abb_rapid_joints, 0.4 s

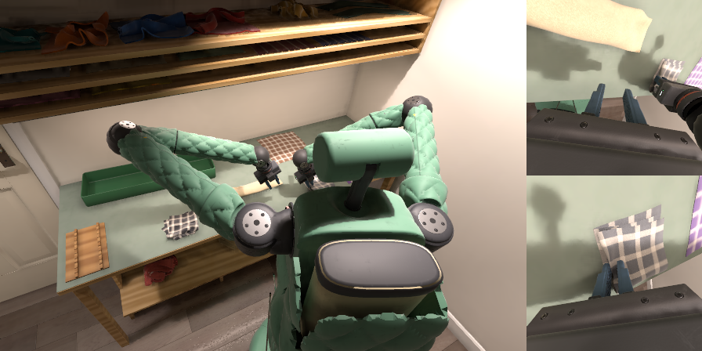R joints 105 20 -124 118 81 -79 -107, 629 -46 25, 15 -34 -93, 37 -85 37, 12. L joints 110 57 -124 139 77 -48 -73, 543 151 107, 16 -36 -92, 37 -84 40, 33. Torso joints 587. Base. Camera -417 267 1045, 73 -5 -68, -3 -100 4
T_ROB_R: MoveAbsJ [104.7,20.4,-124.4,117.7,81.0,-78.7,-107.3], vmax, fine, tool0;
T_ROB_R: g_MoveTo 12.2;
T_ROB_L: MoveAbsJ [110.5,57.1,-123.9,138.8,77.3,-48.3,-72.9], vmax, fine, tool0;
T_ROB_L: g_MoveTo 33.3;
Set_torso [587.3];
Set_base [0.0,0.0,0.0];

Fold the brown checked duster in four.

T_ROB_R: MoveAbsJ [105.3,21.4,-122.6,118.3,83.0,-78.3,-108.4], vmax, fine, tool0;
T_ROB_R: g_MoveTo 15.2;
T_ROB_L: MoveAbsJ [111.8,55.8,-124.0,138.7,79.2,-51.5,-72.8], vmax, fine, tool0;
Set_base [0.0,-0.1,0.0];
